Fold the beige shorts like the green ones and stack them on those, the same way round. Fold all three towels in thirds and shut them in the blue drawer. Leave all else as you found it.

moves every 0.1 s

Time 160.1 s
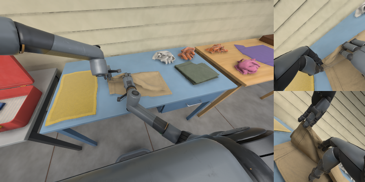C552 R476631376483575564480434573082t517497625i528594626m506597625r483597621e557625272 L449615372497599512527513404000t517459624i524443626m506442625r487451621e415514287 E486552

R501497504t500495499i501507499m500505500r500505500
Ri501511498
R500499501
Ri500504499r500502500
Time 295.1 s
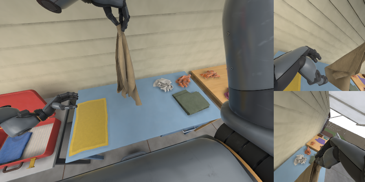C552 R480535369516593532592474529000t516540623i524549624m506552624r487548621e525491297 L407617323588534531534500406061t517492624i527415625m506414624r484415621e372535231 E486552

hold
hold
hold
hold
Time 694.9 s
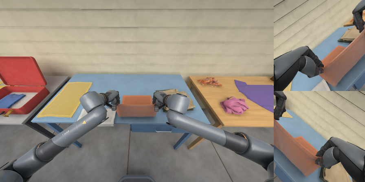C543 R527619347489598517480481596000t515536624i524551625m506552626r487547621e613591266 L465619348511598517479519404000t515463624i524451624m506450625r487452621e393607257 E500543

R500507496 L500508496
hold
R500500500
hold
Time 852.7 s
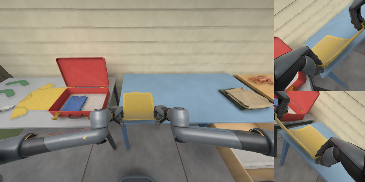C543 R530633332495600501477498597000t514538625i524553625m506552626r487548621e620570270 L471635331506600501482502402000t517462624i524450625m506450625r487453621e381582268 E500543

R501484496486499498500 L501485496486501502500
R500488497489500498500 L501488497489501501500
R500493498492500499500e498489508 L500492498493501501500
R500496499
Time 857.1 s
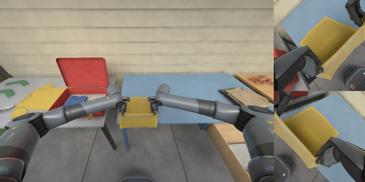C543 R530650353505588453480547586000t514538625i524552625m506552626r487548621e599576295 L471652351498588452483453414000t517462624i524450625m506450625r487453621e400585292 E500543

R500518516498500499500e485506510 L500517516498500500500
R500517516498500500500e484506510 L499518516498500501500
R500517515498500500500 L499518516498500501500
R501517515498500499500 L500517516
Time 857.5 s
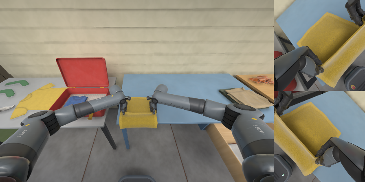C543 R529658360505586450480550584000t514538625i524552625m506552626r487548621e592579299 L471660358498586449483449416000t517462624i524450625m506450625r487453621e408587296 E500543

R501517515 L500516516499500500500
R500512513 L499512513
R500508509 L499508509
R500504504 L499504505
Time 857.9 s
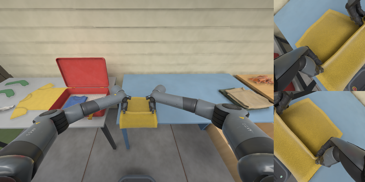C543 R529664365506585448480552583000t514538625i524552625m506552626r487548621e586582302 L471666363498585447483448416000t517462624i524450625m506450625r487453621e414589298 E500543

hold
hold
hold
hold
hold
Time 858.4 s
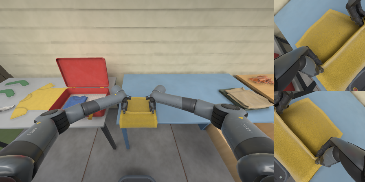C543 R529664365506586449480551584000t514538625i524552625m506552626r487548621e586582302 L471666364498585448483448416000t517462624i524450625m506450625r487453621e414589298 E500543

hold
R500499502t506533485 L500500501t504471486r500499500
R500499503t505523491i499492496m500496496r499506501 L500499502t503481492i499509496m500502498r499493501
R500499503t503500498i501511501m500511500r499515501 L500499503t501501498i501492500m500491499r499485501
R501499503t502484499i502519500m500515499r498523500 L500499503t500515500i502480500m500480500r498477500
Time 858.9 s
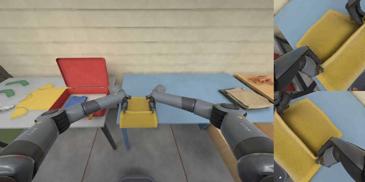C543 R529664366506586449480551584000t515539624i524554625m506555626r487553622e585582302 L471666365498585448483448416000t516461623i524447625m506448624r487446622e414589299 E500543

R500499503t502481500i502518500m500517499r498517499 L500499503t500519501i502481500m500481501
R499499503t501482500i501513499 L500499503t500517501i502484499m500486500r499490499
R500499503t500493500i500505500r500504499 L500499502t500507500i501494500m500493500r500496500
R500499503t500499500i500501500 L500498502i500498500m500497500
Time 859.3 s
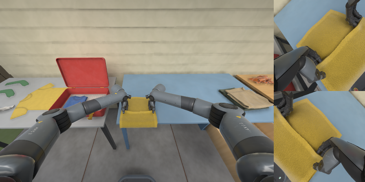C543 R529664368506586449480551584035t517521624i526572625m506571625r485570621e584582303 L470665366498585448483448416034t517479624i526428625m506429624r485429621e415589299 E500543

Rt500501500r500502500 Lm500499500
hold
L500500500t500499500
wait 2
R500500506502500501500 L500500506503500500500
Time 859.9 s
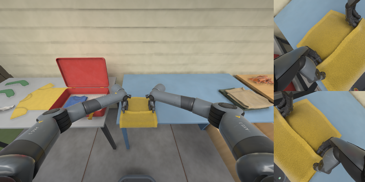C543 R529664369506586449480551584034t517521624i526572625m506572625r485572621e584582303 L471665367498586448483449416034t517478624i526428625m506428624r485428621e416589300 E500543

R500499512504500501500 L499500512505500500500
R500499519507500502500 L499499519507500499500
R500499524509500503500 L499498525509500499500
R501498526510500502500 L498497527511499499500
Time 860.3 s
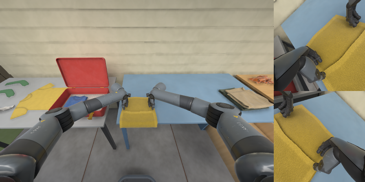C543 R529663378503591458478541589034t517521624i526572625m506572625r485572621e582583304 L470665376499591458483459410034t517478624i526428625m506428624r485428621e418589300 E500543

R500496526511501501500 L499496526512499499500e502497503
R500493526512501501500 L499494525512500499500
R500492525512500501500 L498492525512500499500
R500493525512500501500 L499492525512499499500
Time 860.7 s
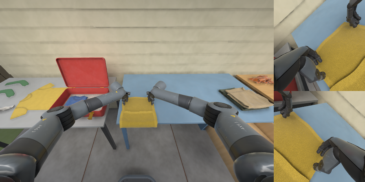C543 R529661390501597474478525594034t517521624i526572625m506572625r485572621e580583305 L469662388500597475483475405034t517478624i526428625m506428624r485428621e419588302 E500543

R501496525512501501500 L499494525512499500500
R501499526512501501500e493502502 L500498524512500500500
R500502526512500501500e489503504 L500502522512500500500
R500504527512501500500 L499505521511499499500
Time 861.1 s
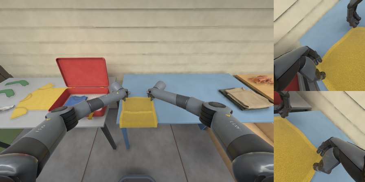C543 R529660402500600492479508597034t517521624i526572625m506572625r485572621e576584306 L469662399500600492484492402034t517478624i526428625m506428624r485428621e422589302 E500543

R500506525511501500500 L499506519510499499500
R500506519508501500500 L499506515509499500500
R500506513506501500500 L500505510507499500500
R500504507504500500500 L500503505
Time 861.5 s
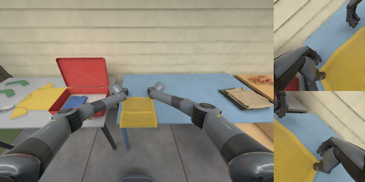C543 R529663410499600503480497598034t517521624i526572625m506572625r485572621e569586306 L469664405500600503485503401034t517478624i526428625m506428624r485428621e426591302 E500543

hold
hold
hold
R500501500 L499502501
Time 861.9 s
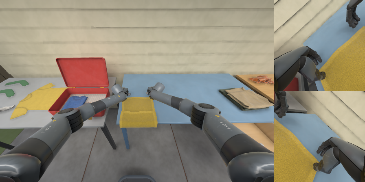C543 R529663410499600503480497598034t517521624i526572625m506572625r485572621e568587306 L469664406500600504485504401034t517478624i526428625m506428624r485428621e426592302 E500543

R500503500 L498504502
R500506500 L497506502
R500508501 L497507502
R499507501501500500500 L497507502
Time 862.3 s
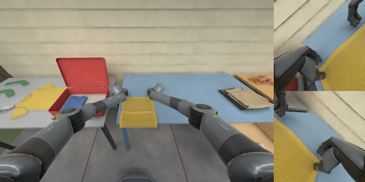C543 R529666411499600503480496598034t517521624i526572625m506572625r485572621e566588306 L467667406500600504485504401034t517478624i526428625m506428624r485428621e428592302 E500543

R499504500 L498505502
R500502500
L500500501
hold
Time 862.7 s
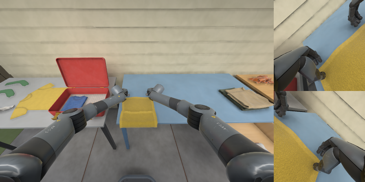C543 R529666411499600504480496598034t517521624i526572625m506572625r485572621e565589306 L467668407500600504485504401034t517478624i526428625m506428624r485428621e430592302 E500543

hold
R500500500 L500500500499500500500
R500503500 L500503500
R500506500 L500505500
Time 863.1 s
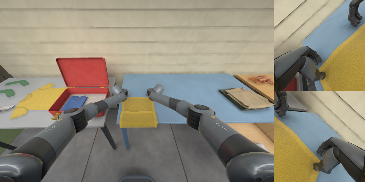C543 R529667411499600504480496598034t517521624i526572625m506572625r485572621e564589306 L467669407500600503485503401034t517478624i526428625m506428624r485428621e431592303 E500543

R500507500 L500507500
R500507499 L500507500
R500505500 L500505499
R500505500 L500505499
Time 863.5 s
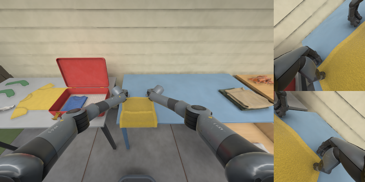C543 R529669411499600504480496598034t517522623i526572625m506572625r485572621e562590307 L467671407500600503485503401033t517477623i526428625m506428624r485428621e433593303 E500543

Lt500501500
L500504501
Lt500502501
hold
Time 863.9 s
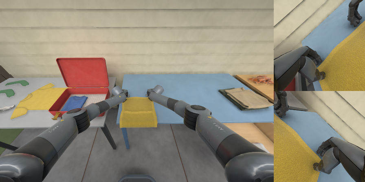C543 R529669411499600504480496598034t517522623i526572625m506572625r485572621e561590307 L467671408500600503485503401033t516478623i526428625m506428624r485428621e433593303 E500543

L499505501t501502501
hold
L499505500t501502500
Rt500499500
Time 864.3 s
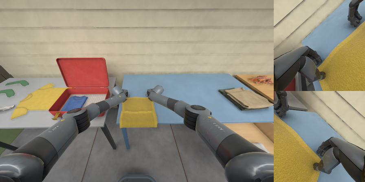C543 R529669411499600504480496598033t517522623i526572625m506572625r485572621e561590307 L467671408500600503485503401034t517478624i526428625m506428624r485428621e434593304 E500543

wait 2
R501505500t500502501i500497500m500497500r500497500 Lt500499500i500504500m500503500r500504500
R501505499t500504501i500495500m500495500r500495500 L500505499t500496500i499506500m500505500r501506500
R501505498t500504500i500495500m500495500 L500505498
R501505498t500506500i500495500m500495500r500495500 L499505498t500496500i499506500m500505500r501506500
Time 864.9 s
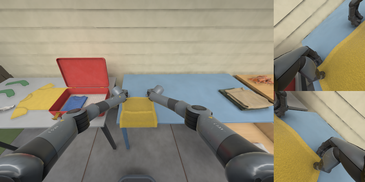C543 R529669411499600504480496598027t516525624i525568625m506568625r486568621e563590307 L467671407500600503485503401027t516476623i525433625m506432624r486433621e433593303 E500543

R501505499t500505500i499495500m500495500r500495500 L499505499t501496500i499506500m500505500r501506500
R501505499i499495500m500495500r500495500 L499505499i499506500m500505500r501506500
R501506498t501506500i499494500m500495500r500495500 L499505498t501496500i499507499m500505500r501506499
R501506498t501506500i499494500m500494500r500495500 L499505498t500496500i499507499m500505500r501506499
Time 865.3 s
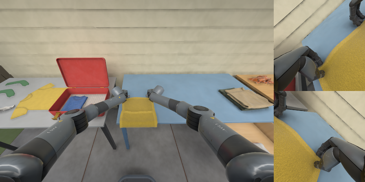C543 R529669410499600504480496598017t516528624i525562625m506562625r486562621e565590306 L467671406500600503485503401017t516472623i525439625m506438625r486440621e431593303 E500543

R501505498t501506500i499494500m500494500r500495500 L499505498t500496500i499506500m500505500r501506500
Rt501507500i499494500m500494500r500495500 L499505498t500496500i500505500m500505500
R501506499t501507500i499493500m500494500r500495500 Lt501496500i500505500m500505500r500505500
R502506498t500508499i499493499m500494499r500495500 L499506498t501495500i499506500m500505500r501506500
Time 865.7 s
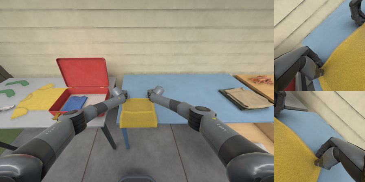C543 R529669409499600504480496598005t516533625i524556626m506555625r487556621e566590306 L467671405500600503485503401007t516468623i524446625m506444625r487446621e430594302 E500543

R502506498t501503499i499492498m500494499r500495500 L499506498t501495500i499506499m500505500
R502506498i500496499m500493499r500495500 L499505498t501495500i499506499m500505500r500504500
R502506497t502514496i499492497m500496498r501494500 L498506498t501494500i500502499m500506500
Rt503526491i499487494m500494496 L498506498t501494498i500506498m500502498
